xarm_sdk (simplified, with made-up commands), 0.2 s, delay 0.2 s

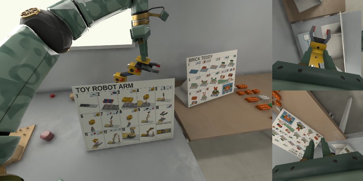R 512 -422 215, 57 40 -72, -82 18 -55, 22. L 634 121 325, 0 -18 -98, -100 -3 0, 35. Base. Head 18 42. Camera 224 26 490, 70 23 -67, 32 -95 0
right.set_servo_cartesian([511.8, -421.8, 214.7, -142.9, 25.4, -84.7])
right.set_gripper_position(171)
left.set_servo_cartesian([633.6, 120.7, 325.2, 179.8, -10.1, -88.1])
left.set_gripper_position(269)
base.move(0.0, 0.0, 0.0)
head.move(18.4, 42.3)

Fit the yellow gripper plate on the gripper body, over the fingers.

right.set_servo_cartesian([511.8, -422.1, 214.5, -142.9, 25.4, -84.7])
left.set_servo_cartesian([633.4, 121.6, 320.7, 179.8, -10.1, -88.1])
left.set_gripper_position(191)
base.move(-0.1, 0.0, 0.0)
head.move(18.5, 42.3)
